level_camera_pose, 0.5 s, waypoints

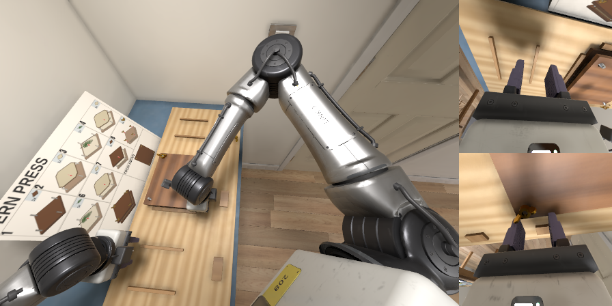R -85 523 107, 0 100 0, 7 0 100, 44. L -278 491 -35, 0 100 0, 8 0 100, 40. Base. Camera 604, 0 88 48, 100 0 0
R479631277500600500507500600044 L430623241500600500508500600040 B500500500

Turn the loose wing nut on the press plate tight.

R467631277
